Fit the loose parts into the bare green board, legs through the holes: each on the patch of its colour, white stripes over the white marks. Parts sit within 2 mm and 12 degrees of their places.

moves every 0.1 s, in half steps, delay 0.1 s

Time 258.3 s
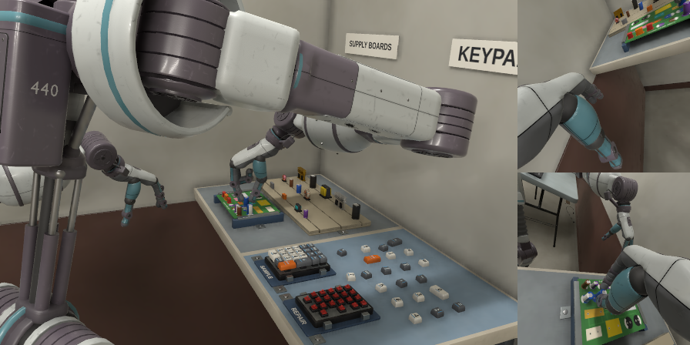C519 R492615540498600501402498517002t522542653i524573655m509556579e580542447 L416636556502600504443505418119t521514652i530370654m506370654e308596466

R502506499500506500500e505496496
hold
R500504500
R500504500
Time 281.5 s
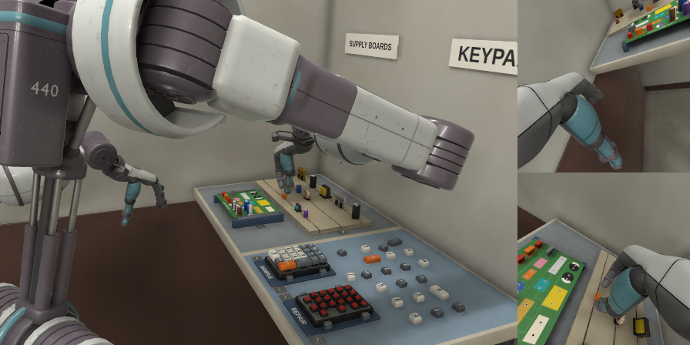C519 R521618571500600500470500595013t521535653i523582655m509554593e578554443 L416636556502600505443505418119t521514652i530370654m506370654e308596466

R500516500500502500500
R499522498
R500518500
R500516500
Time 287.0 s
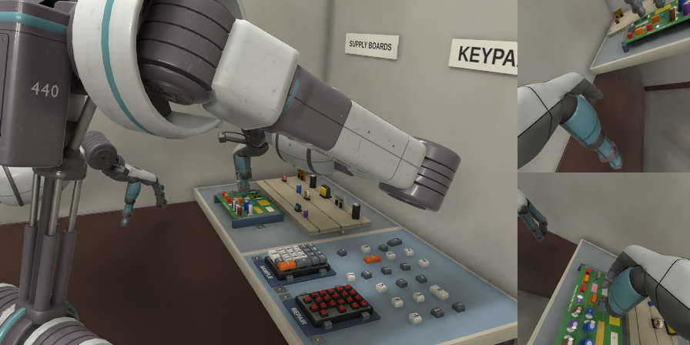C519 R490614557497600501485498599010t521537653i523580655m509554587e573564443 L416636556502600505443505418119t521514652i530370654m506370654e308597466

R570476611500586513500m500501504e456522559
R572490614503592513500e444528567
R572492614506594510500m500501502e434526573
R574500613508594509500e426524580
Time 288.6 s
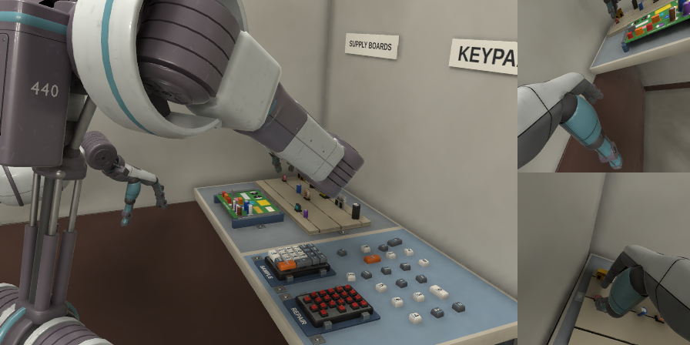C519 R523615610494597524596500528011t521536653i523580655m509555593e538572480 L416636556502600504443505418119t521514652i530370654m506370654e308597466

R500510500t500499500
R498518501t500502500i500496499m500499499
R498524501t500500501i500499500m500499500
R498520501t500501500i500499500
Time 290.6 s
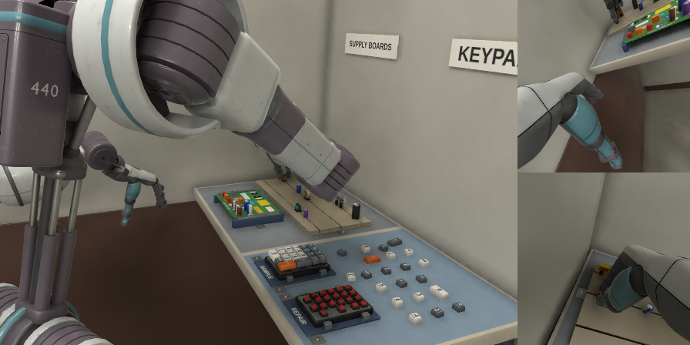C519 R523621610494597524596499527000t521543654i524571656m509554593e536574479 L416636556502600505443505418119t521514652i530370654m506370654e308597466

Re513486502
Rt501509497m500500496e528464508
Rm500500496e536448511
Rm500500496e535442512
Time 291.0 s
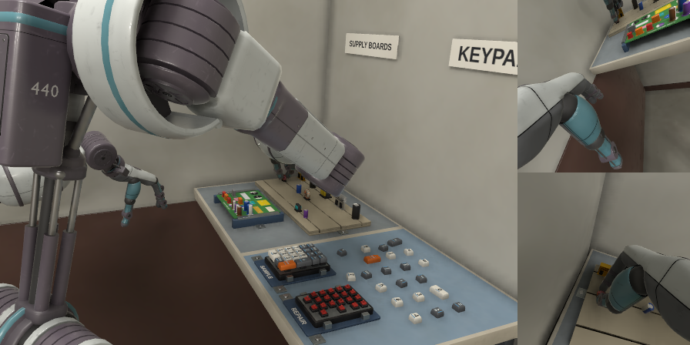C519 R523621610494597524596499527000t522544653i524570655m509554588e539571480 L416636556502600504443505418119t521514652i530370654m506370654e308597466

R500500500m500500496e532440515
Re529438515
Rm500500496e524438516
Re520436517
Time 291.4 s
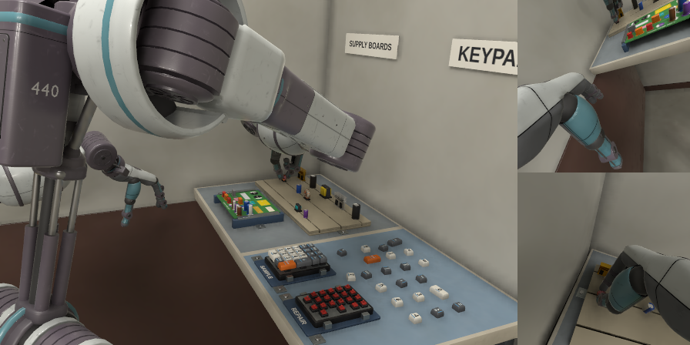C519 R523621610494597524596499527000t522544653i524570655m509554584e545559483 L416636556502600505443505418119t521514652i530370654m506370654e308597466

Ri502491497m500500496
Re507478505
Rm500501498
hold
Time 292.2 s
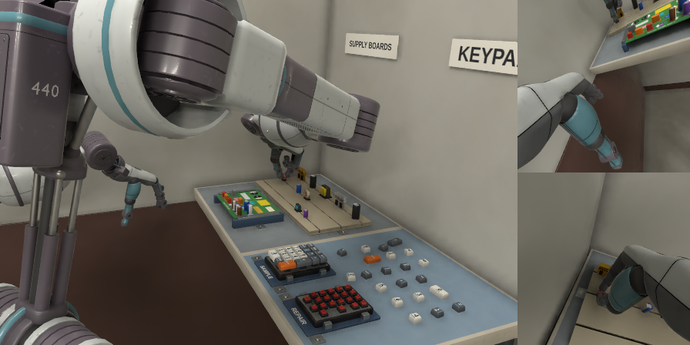C519 R522619609494597524596499527000t522544653i525570655m509555579e548550485 L416636556502600504443504418119t521514652i530370654m506370654e308597466

R447456429e532490475
R430468407498502501500e532498473
R424476399e525504473
R420490395e516518476
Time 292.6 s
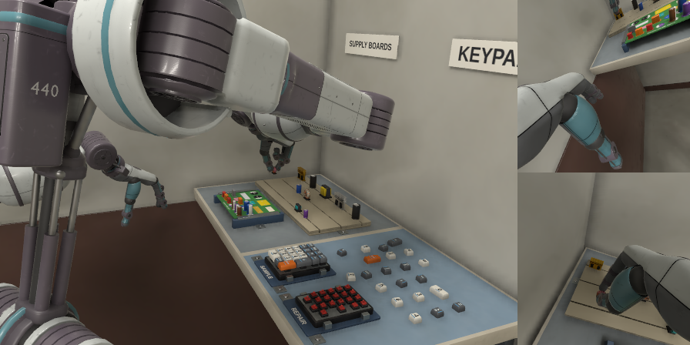C519 R512610595494597525596499526000t522544653i525570655m509555579e554548481 L416636556502600505443505418119t521514652i530370654m506370654e308597466

R420496395497502500500e509522479
R421504394e503526485
R421510396497502500500e497530487
R429518408e491532489
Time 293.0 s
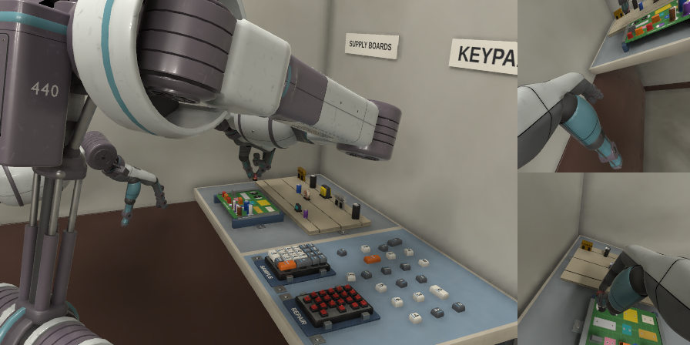C519 R496610574495597525597499525000t522544653i525570655m509555579e557552476 L416636556502600504443505418119t521514652i530370654m506370654e308597466

R442522426497502500500e488532492
R461530449e488528495
R477532470e490522495
R490520488e495512497
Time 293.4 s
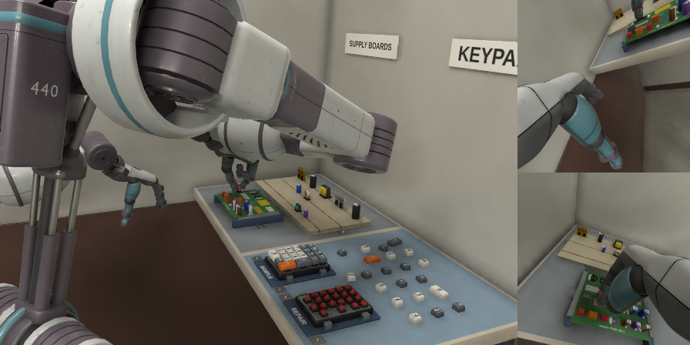C519 R486614560495597524597499524000t522544653i525570655m509555579e555558474 L416636556502600504443505418119t521514652i530370654m506370654e308597466

Re497504500
R500502500
hold
hold
R501502502
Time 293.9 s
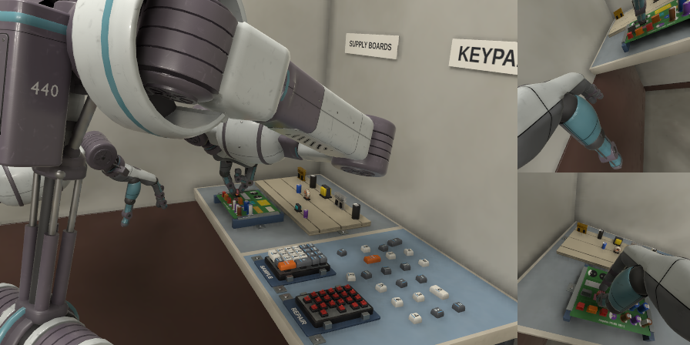C519 R485616559495597523597499524000t522544653i525570655m509555579e554560474 L416636556502600504443505418119t521514652i530370654m506370654e308597466

R501504502500502500500
R501506502
R498504501
R500504500
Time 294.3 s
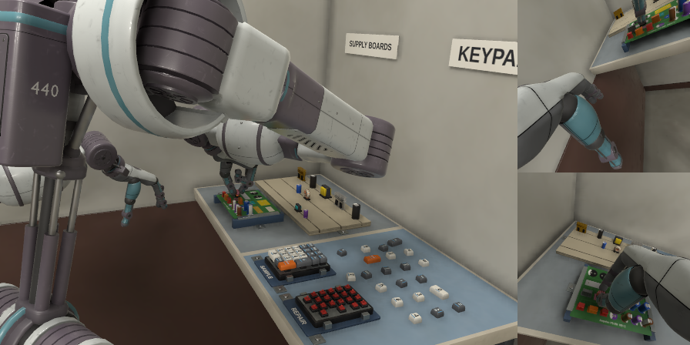C519 R485617560495597523597499523000t522544653i525570655m509555579e554560474 L416636556502600504443505418119t521514652i530370654m506370654e308597466

R500506500t502509498m500501500
hold
hold
hold
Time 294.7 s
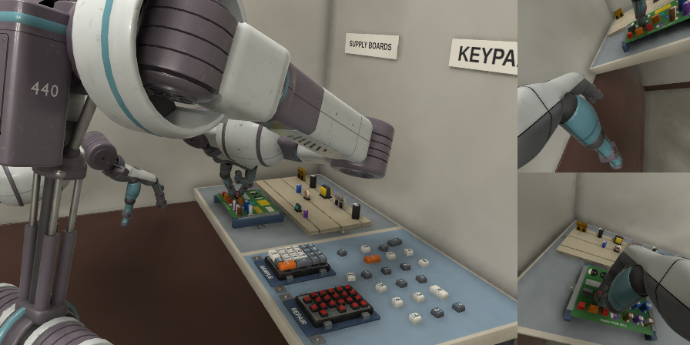C519 R485618560495597523597499523000t522544653i525570655m509556579e554561474 L416636556502600504443505418119t521514652i530370654m506370654e308597466

R500504500t501507498i500493498
R500506500t500502499i500498499
R500506500t500499500i500501500
hold
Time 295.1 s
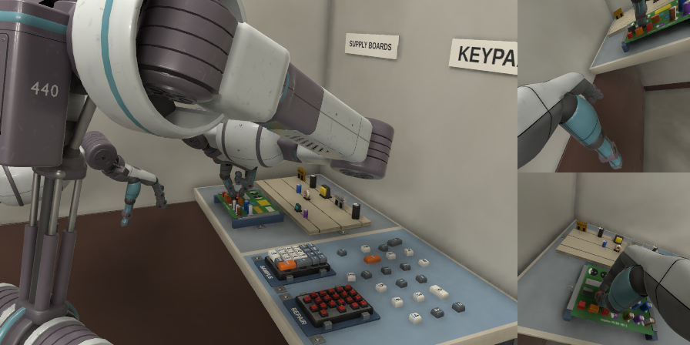C519 R485618560495597523597499523000t522543653i524571655m509556579e554561473 L416636556502600504443505418119t521514652i530370654m506370654e308597466

Rt500499500i500501500
Ri500501500
Rt500497500i500503500
hold
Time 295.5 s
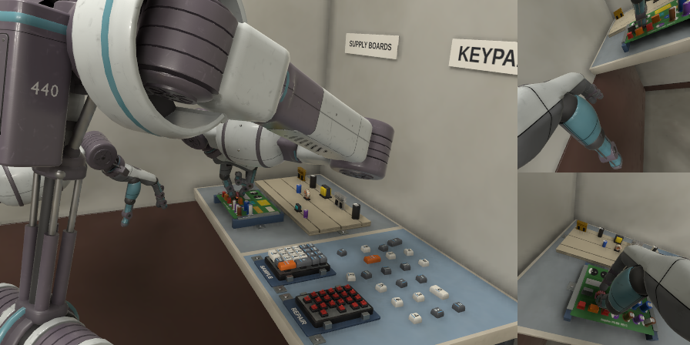C519 R485619560495597523597499523002t521542653i525573655m509556579e554561473 L416636556502600504443505418119t521514652i530370654m506370654e308597466

Rm500500501
R504488502t500498500i499503500m500499506
R510468505498502501500t500496500i499505500m500500507
R534452518494510500500m500500507e509472511
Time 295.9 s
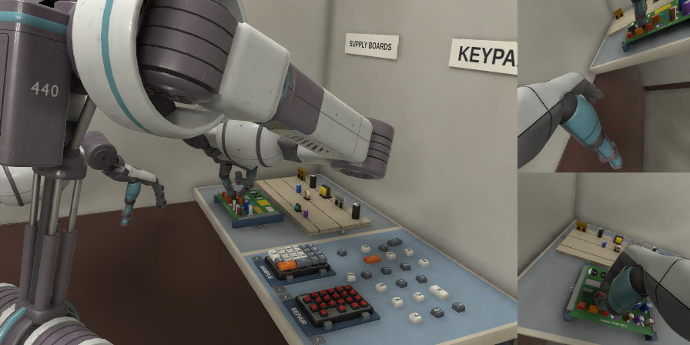C519 R486617560495597523597499523006t521539653i524576655m509555582e554561473 L416636556502600504443505418119t521514652i530370654m506370654e308597466

R568454536490520498500i499503500m500500503e509464516
R600466554485530497500m500500503e511440525
R613480564483534499500m500500503e514404538
R620488565483534499500e509384545
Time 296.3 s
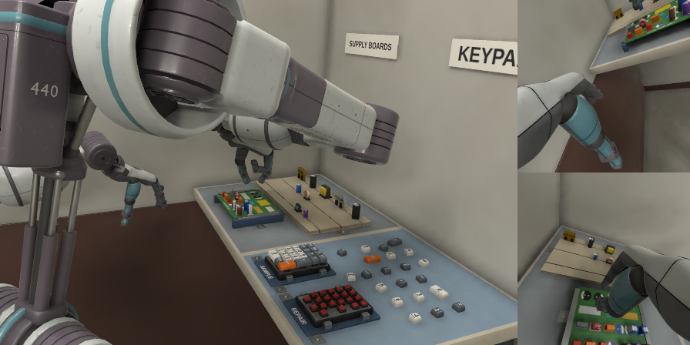C519 R500609567499599516600500508011t521536653i523580655m509555588e556554476 L416636556502600505443505418119t521514652i530370654m506370654e308597466

R622498564482536500500m499500503e497418537
R613506558483534502500e484464530
R598514553486528502500m500500502e477494525
R577524540490520501500m500500502e476504521
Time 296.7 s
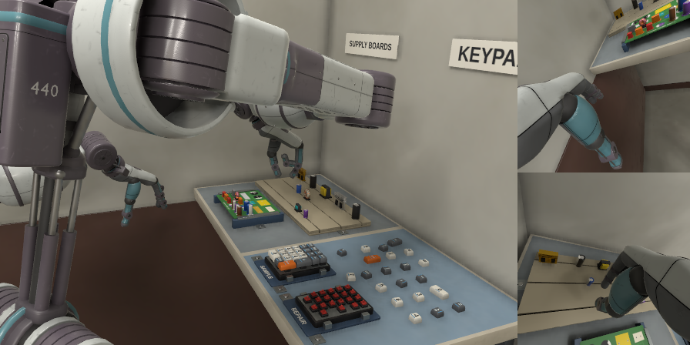C519 R524610579500600504599500484011t521536653i523580655m508555591e555538484 L416636556501600504443504418119t521514652i530370654m506370654e308597466

R546528526494514500500m500499502
R520526511
R505516503
R500504500502500499500
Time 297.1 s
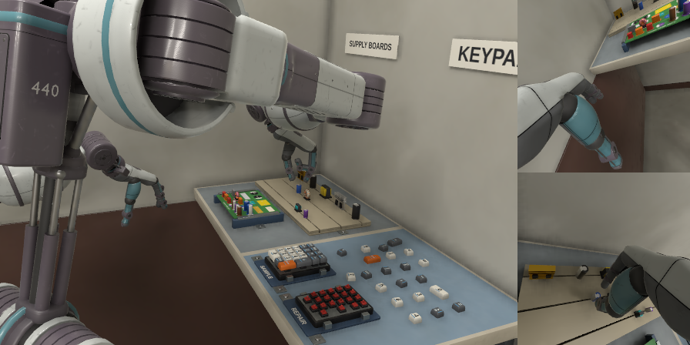C519 R533615584500600500597500476011t521536653i523580655m508554593e551539487 L416636556501600504443504418119t521514652i530370654m506370654e308597466

hold
hold
hold
hold
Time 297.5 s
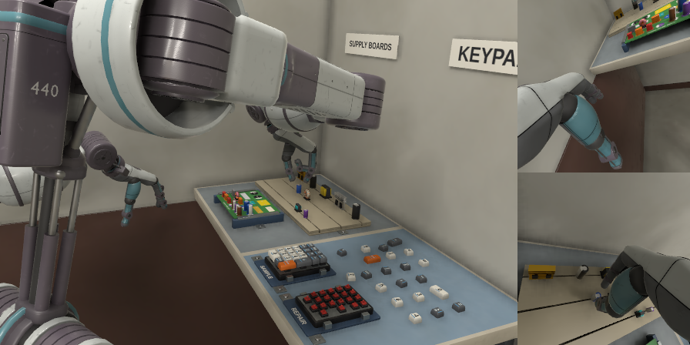C519 R533615584500600500597500476011t521536653i523580655m508554593e551539487 L416636556502600504443505418119t521514652i530370654m506370654e308597466

R500510500
R500518500
R500524500499500498500
R501520502
R500518500
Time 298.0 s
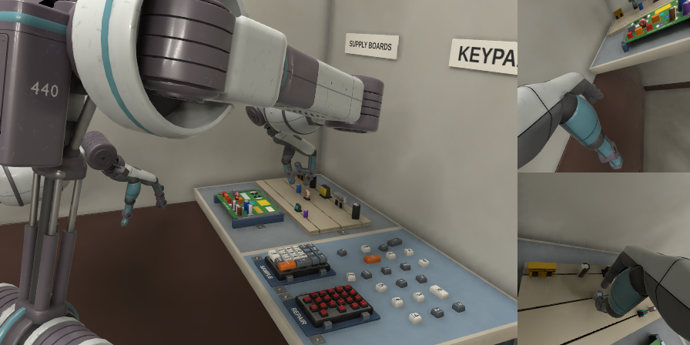C519 R533617584501600500597499476011t521536653i523580655m508554593e550541487 L416636556501600504443505418119t521514652i530370654m506370654e308597466

R500514500
hold
hold
hold
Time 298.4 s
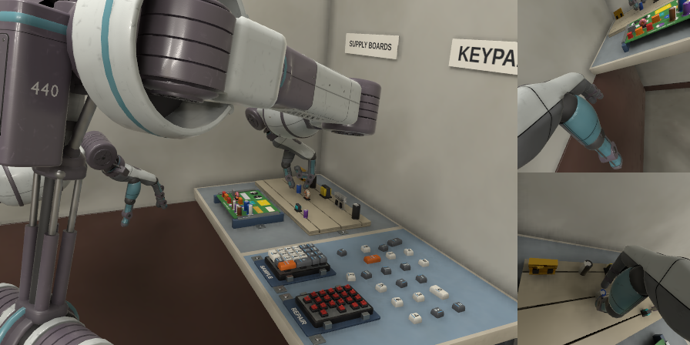C519 R533620584501600500597499476011t521536653i523580655m508554593e549542488 L416636556502600504443505418119t521514652i530370654m506370654e308597466

Rt500503500i500496500
R500502500t500504500i500495500
Rt500504500i501495500
Rt500504500i501495500
Rt500504500i501495500
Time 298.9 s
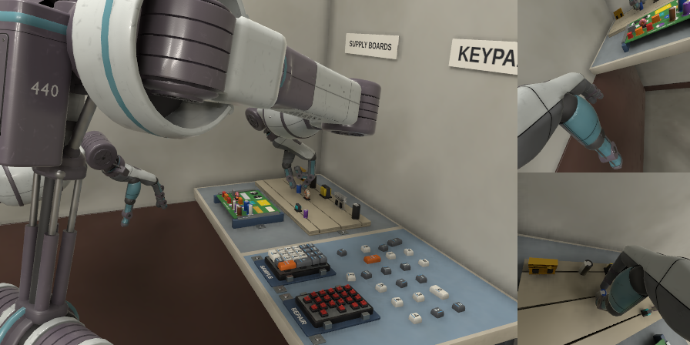C519 R533620584501600500597499476005t521540653i524575655m508554593e549543488 L416636556502600504443505418119t521514652i530370654m506370654e308597466

hold
Rt500501499
Rt500505499i500494498m500500497
Rt501508498i501491497m500499496
R497490497500494500500t501509498
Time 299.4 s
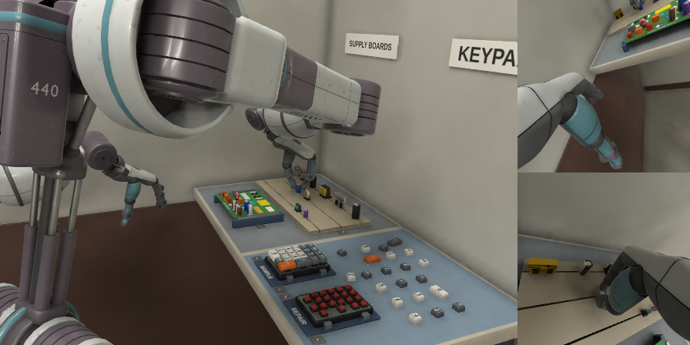C519 R533620584501600500597499476003t521541653i524573655m508554593e549542488 L416636556502600504443505418119t521514652i530370654m506370654e308597466

R493468492500484500500t501511497i502491497m500500496e523476490
R483452483500460500500m500500496e547460472
R467454471500426500500m500500496e570450450
R455468460501402502500m500500496e584450432
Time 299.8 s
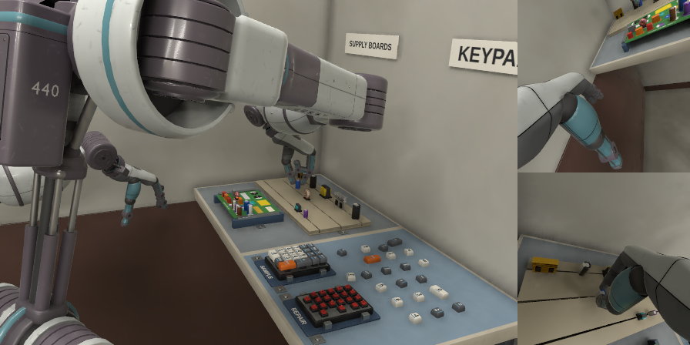C519 R531615583502600500599498488001t522542653i525572655m508554587e554538485 L416636556502600504443505418119t521514652i530370654m506370654e308597466

R451476455501392502500e585452421
R449484454501390502500i501490497m500500496e580456418
R451488455501390502500e573458416
R449492457500390503500m500500497e564464415
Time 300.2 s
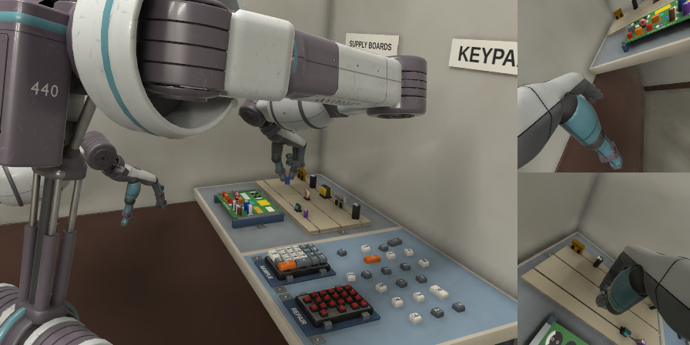C519 R522610574502600501583498555001t522542653i525572655m508554583e570529471 L416636556502600505443505418119t521514652i530370654m506370654e307596466

R449494457500390503500t501509498m500501498e557464419
R449492457501388504500e548458427
R449500454501388504500m500502498e538452443
R456496461501398504500e522442465
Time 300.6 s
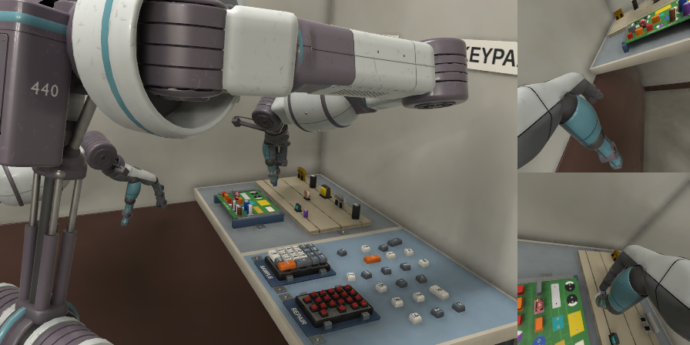C519 R512609565502600501522499598001t522542653i524572655m508555580e581521457 L416636556502600504443505418119t521514652i530370654m506370654e307596466

R461498467501414504500e509438489
R468498475501428504500e497430508
R469506476498436504500e487428525
R477500483500444503500
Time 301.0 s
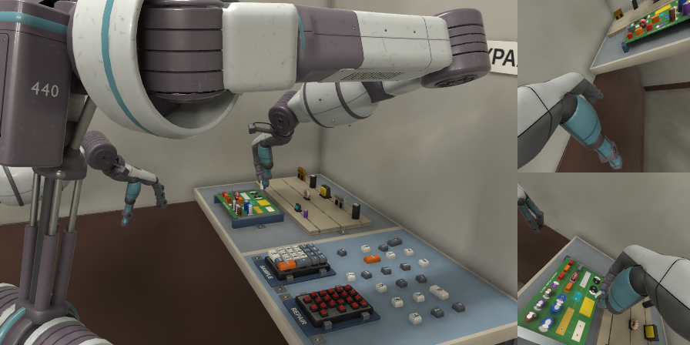C519 R503609558500600502461498592002t522542653i524572655m508556578e583509453 L416636556501600504443504418119t521514652i530370654m506370654e308597466

R480502486500450503500
R481504484498454501500e498512507
R480504486498456501500e509564489
R479506481498450501500e513604478
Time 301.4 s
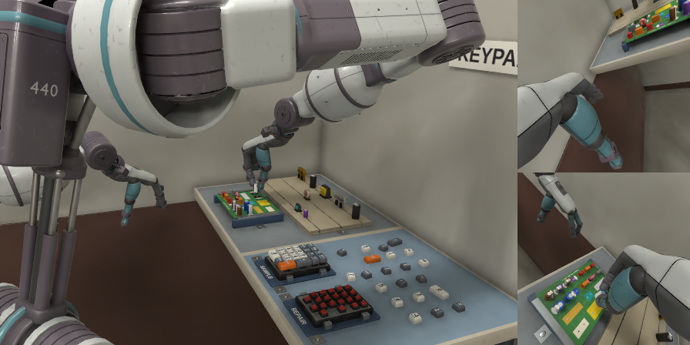C519 R499609554499600502431498572002t522542653i524572655m508556578e581501457 L416636556502600504443505418119t521514652i530370654m506370654e308596466

R476508478500440503500e502604487
R471510475501432502500
R468516475500434500500
R473522481500448500500
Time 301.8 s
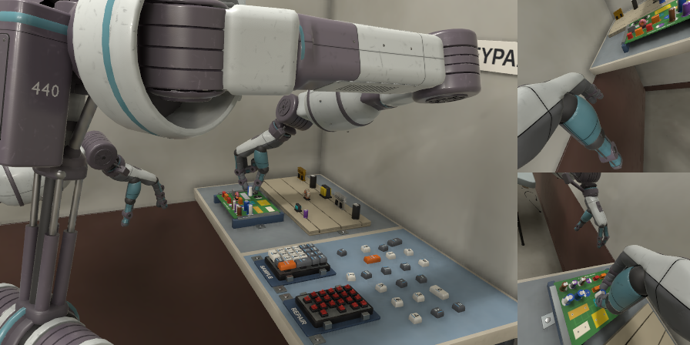C519 R494611550498600501408497540002t522542653i524572655m508556578e582520455 L417636556501600505443505418119t521514652i530370654m506370654e308597466

R481524487498464501500
R492518494497482500500
R497510497
hold
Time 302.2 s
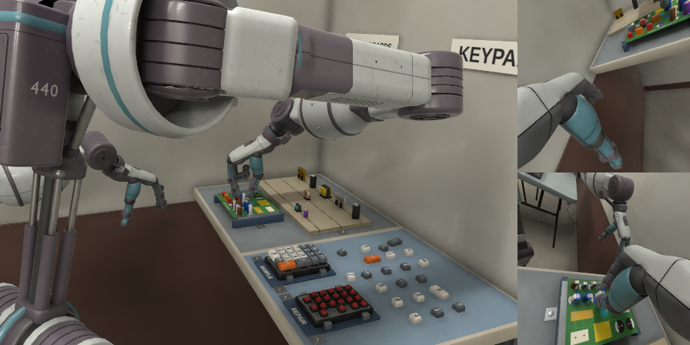C519 R490614547497600500401497513002t522542653i524572655m508556578e578527459 L416636556501600504443504418119t521514652i530370654m506370654e308597466

hold
hold
R501504502502504499500e501490502
R501508502502506499500
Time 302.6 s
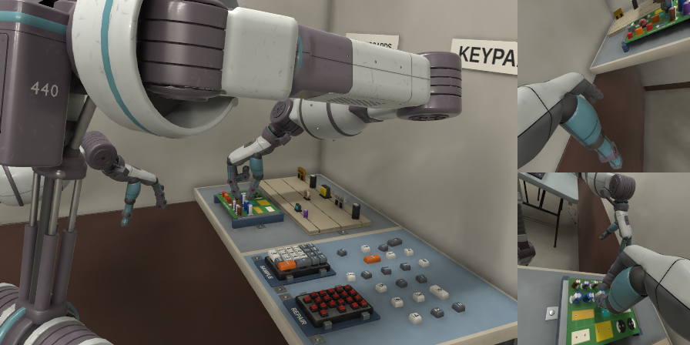C519 R490615546498600500401498513002t522542653i524572655m508556578e578527459 L416636556502600505443505418119t521514652i530370654m506370654e308596466

hold
R500506500
R500506500
R500506500
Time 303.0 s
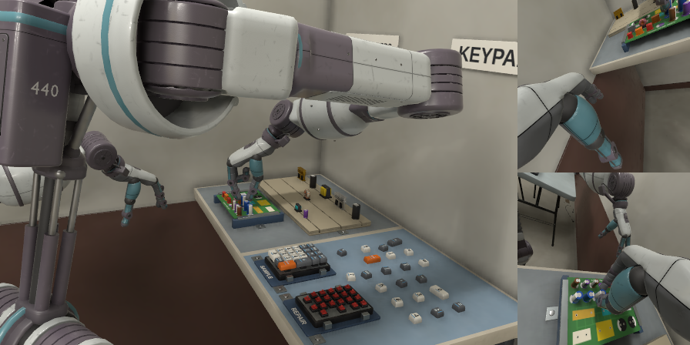C519 R490616547498600500401498516002t522542653i524572655m508556578e578527459 L416636556502600504443505418119t521514652i530370654m506370654e308597466

R500504500
hold
hold
hold
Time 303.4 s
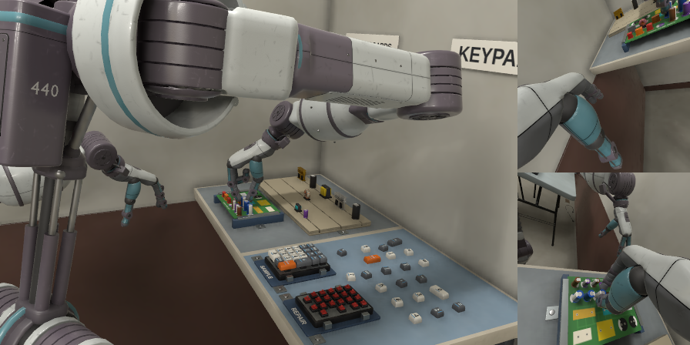C519 R490617547498600500401498516002t522542653i524572655m508556578e578527459 L416636556502600504443505418119t521514652i530370654m506370654e308597466

R500504500t501505499i501495499
R500506500t501500500i500499500
Rt500499500i500501500
hold
Rt500499500i500501500
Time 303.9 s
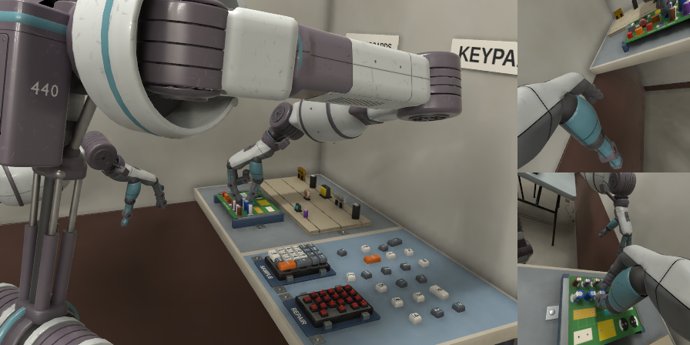C519 R490618547498600500401498516004t522541654i524573656m508556578e578528459 L416636556502600504443505418119t521514652i530370654m506370654e308597466

Rt500499500i500501500
Rt500495500i499505500m500500501
Ri499506499m500500502
Rt500497500m500498508
